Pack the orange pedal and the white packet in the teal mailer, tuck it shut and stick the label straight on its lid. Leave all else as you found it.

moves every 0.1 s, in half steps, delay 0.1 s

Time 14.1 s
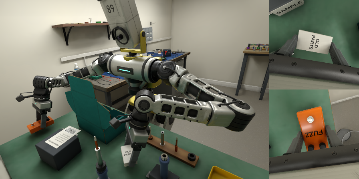C523 R375610409481596478425500566056e382581490 L488609353470595493479500598079e576574355

R495422509500496500500 L466412499500542500500
R493436508500496500500e490464497 L470426500500538500500
R494454506e491464504 L478446499500528500500
R498476503500498500500e494476506 L488472500500516500500
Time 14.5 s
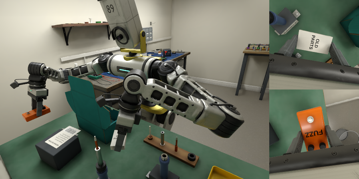C523 R374595410481596477423500564056e380574488 L482591353469595502507500600079e563574348

Re498492503
hold
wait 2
B499500500
B492500500
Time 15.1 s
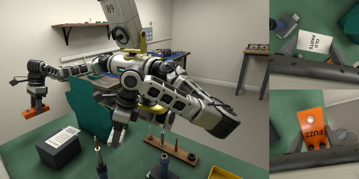C523 R374593411482596477423500563056e380571489 L481589353470595504512500599079e560573347

L500500500 B480500500
B467500500
B455500500
B446500500
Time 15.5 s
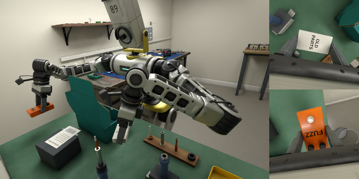C523 R379594417482596477423500563056e385571495 L486590359470595504512500599079e565573353

B441500500
B440500500
B442500500
R500498500 B447500500
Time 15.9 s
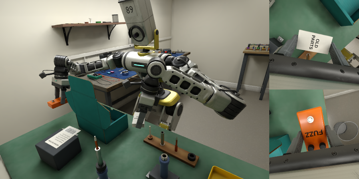C523 R395593436482596477423500563056e401571514 L502589378469595503512500599079e581573372

B456500500
B467500500
B481500500
hold
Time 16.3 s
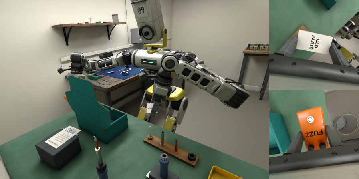C523 R409593451481596477423500563056e414571529 L515589394469595503512500599079e594573387

hold
hold
hold
hold
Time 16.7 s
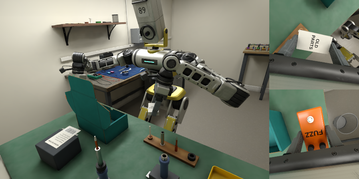C523 R409593452482596477423500563056e415571530 L516590394470595503512500599079e595573388

hold
R521494482
R544488463e497478460
R562486443e497464443
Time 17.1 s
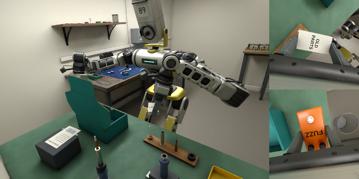C523 R413593449482596477423500563056e415571528 L516589395470595503512500599079e595573388

R572486433e502462430
R578490427e510468421
R577494424e518482414
R579504425e524484415
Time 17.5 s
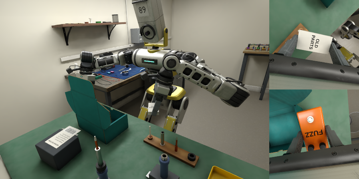C523 R428590434481596478423500563056e416563513 L516589394470595503512500599079e595573388

R577514428e528480422
R565530438e527492435
R551550450e526518450 Le498502499
R526568469
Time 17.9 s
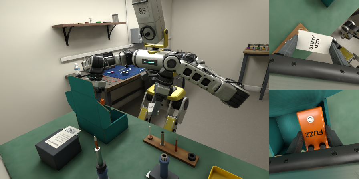C523 R443596420481596478423500564056e421560496 L516590394470595504512500599079e595574388

R506580485
R497580494
R496568495
R497548498
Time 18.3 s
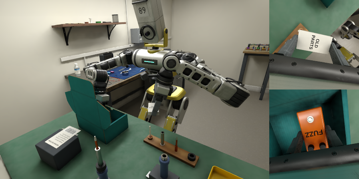C523 R445613416481596478423500564056e424568493 L516590394470595503512500599079e595573388

R496532500
R498514499
hold
hold
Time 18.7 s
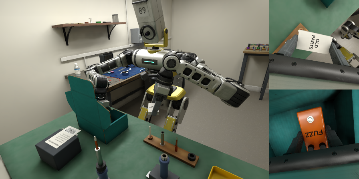C523 R444619416481596477423500564056e425572494 L516589394470595503512500599079e595573388

hold
R502500501500500500509 L476502502500504500500e479494493
R502496501 L448504507500510500500e451494484
R501478503 L421506511500516500500
R503452504 L406508512500520500500
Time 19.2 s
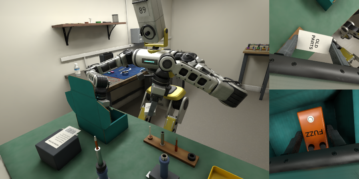C523 R445618416481596477423500563065e425572494 L511590395470595505515500599079e590573387

R503426506 L400508515500526500500e405498490
R507412513500496500500 L401508518499532502500e409484495
R505406524502486501500 L401508518499538502500e409488502
R499408534503474499500 L401508521499540502500
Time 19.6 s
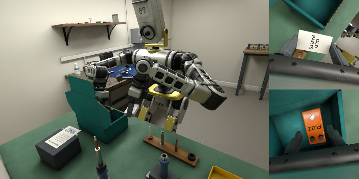C523 R446604417482595477422500563065e423565493 L490592398472595511534500594079e569572384

R491410541503462499500 L402508528499536502500
R488414546504454500500 L407512531500532500500
R482414545504448500500e482446545 L425534527500522500500
R475414536504446500500e486444542 L446556518501514503500
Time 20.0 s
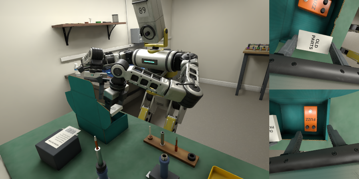C523 R444584426488596475408499540065e420556500 L469594404476595518558500581079e548570388

R464418519504444500500e494446531 L468572507
R452428500504440500500e502452513 L486578497
R443450484504440500500e506470497 L495574493
R441474474504440500500 L497562494
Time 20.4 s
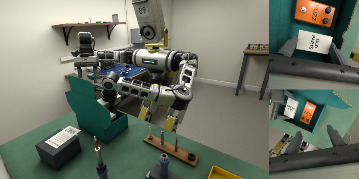C523 R437566431499597475400498498065e418544507 L460609406476595520563500577079e543576392

R444500469503440502500 L498548495
R450514467503440502500 L499530497
R451522468503440502500 L500514500
R453526469503440502500 L500506500
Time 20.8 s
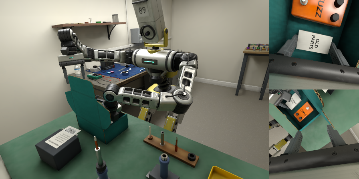C523 R424564424510597480411499454065e421543500 L460619405476595520563500578079e544581393

R459524475502450501500
R471518482502464501500
R484508491502482501500
R493502496
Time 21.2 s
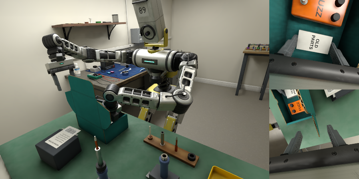C523 R416569419516598486434500425065e426542491 L460619405476595519563500578079e544581393

R498500499
hold
R501500498500500500475 L499504502502500501510
R498500499
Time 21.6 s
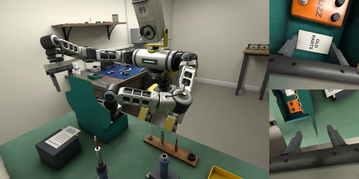C523 R415569419516598487435500424065e426542490 L460619405476595519563500578079e544581393

hold
hold
L502500501
L503480504
L502452505
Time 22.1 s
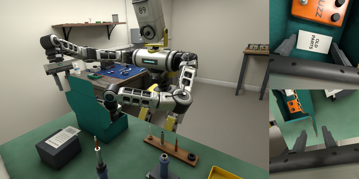C523 R415569419516598487435500424040e426542490 L460619405476595519563500578089e544581393

L505424507
L511408509
L519402504
L528402499499500497500
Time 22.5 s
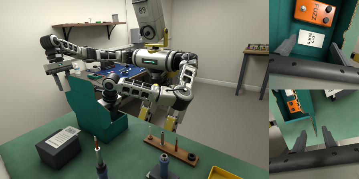C523 R415569419516598487435500424040e426542490 L461604407476595519563500578089e543574391

L533404493
L539406487499500497500e520436484
L541408480e531416481
L542410473498500499500e536410486
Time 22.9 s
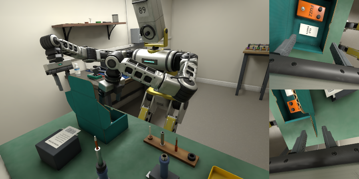C523 R415569419516598487435501424040e426542490 L469583405477596519563500578089e546562388

L541420459499500497500e539422492
L536436440499500497500e529438498
L516466422497500496500e510462503
R501502498 L495496410496500495500e489470508
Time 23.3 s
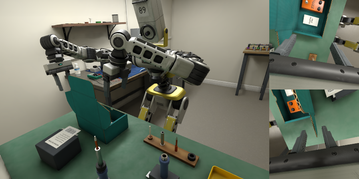C523 R415569419516598487435500424040e426542490 L477566396478596518563500578089e553546386

R502516497 L470524414494500494500e463480514
R504532497 L455542425494500494500
R505542496 L457554451494500494500
R506542494 L470560476
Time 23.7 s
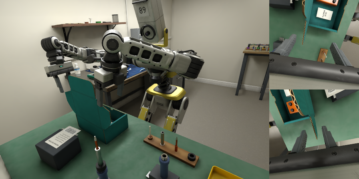C523 R416572418516598487435500424040e426544490 L472569378482597515563500578089e547541389

R507536495 L482556495
R505530496 L490546501
R503520499 L495526504
R500506500
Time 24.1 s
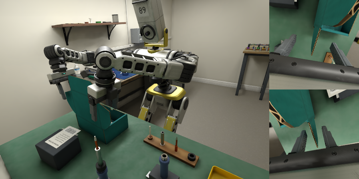C523 R417581417516598487435500424040e425548491 L468580375484598513563500578089e543546389

L500500500
hold
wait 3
L498500499
hold
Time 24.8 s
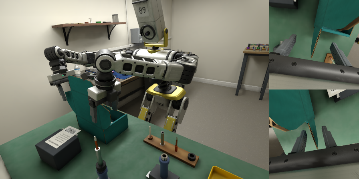C523 R417581417516598487435500424040e424549491 L468581375484598513563500578089e543547389

hold
hold
R500500500500500500460 L500500500500500500460
L500500500500500500460
L500500500500500500460
